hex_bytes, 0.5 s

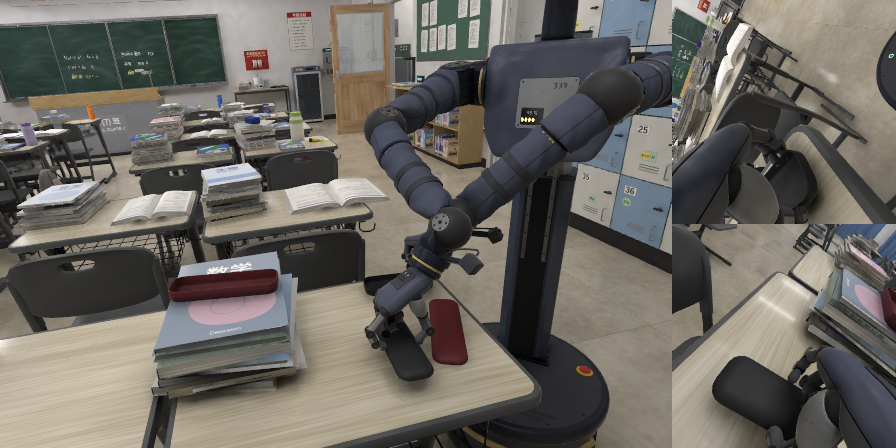R 83 471 576, 3 99 -12, -97 0 -23, 35, tips 15 13 112, 15 81 111, 6 44 64, -10 41 57, -21 40 52. L 161 489 836, -32 95 -3, 11 0 -99, 54, tips 15 -11 124, 23 -80 125, 6 -80 125, -10 -43 56, -22 -42 51. Camera 1267, -2 38 93, 100 7 0

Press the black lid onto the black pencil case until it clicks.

7CB80E7B18078007C7CBC8008008008008008007FD8047F08058177FA7F78117F0800800800800800800975800800800800800800800800800800800800800800800
